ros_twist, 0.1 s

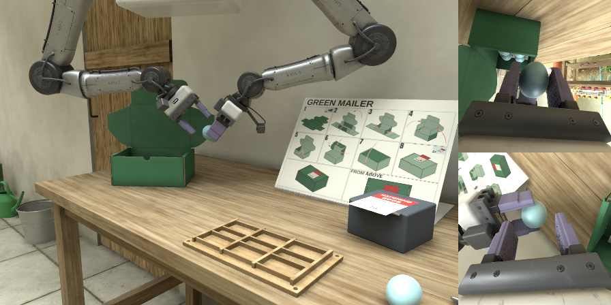R -19 38 197, -10 70 -71, 10 -70 -70, 58. L -26 83 165, 8 -61 -79, 99 13 0, 41. Base. Camera 938 347 291, -96 -22 -18, -22 97 0

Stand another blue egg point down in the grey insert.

right_twist: {linear: {x: -0.013, y: 0.061, z: -0.056}, angular: {x: -0.10, y: -0.03, z: 0.00}}
right_gripper: {position: 0.058}
left_twist: {linear: {x: 0.000, y: 0.000, z: 0.000}, angular: {x: 0.00, y: 0.00, z: 0.00}}
left_gripper: {position: 0.037}
cmd_vel: {linear: {x: 0.000, y: 0.000}, angular: {z: 0.00}}
